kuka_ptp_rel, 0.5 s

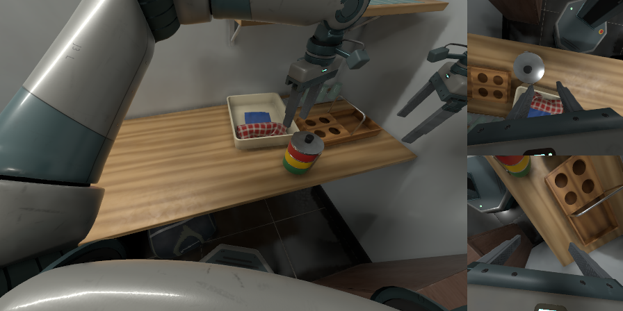R joints 126 61 -123 91 -74 89 -46, 592 -493 205, 0 0 -100, 94 -33 0, 128. L joints 113 0 -97 86 113 -85 124, 539 -128 235, 0 0 -100, -65 76 0, 60. Torso joints 628. Base. Head 8 52. Camera 130 8 546, 61 9 -79, 14 -99 0

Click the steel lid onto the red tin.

R: PTP_REL {A1 -0.06, A2 0.09, A3 -0.02, A4 -0.07, A5 -0.02, A6 -0.06, A7 -0.14}
L: PTP_REL {A1 0.64, A2 11.11, A3 -0.33, A4 9.70, A5 -0.62, A6 -0.44, A7 -1.36}
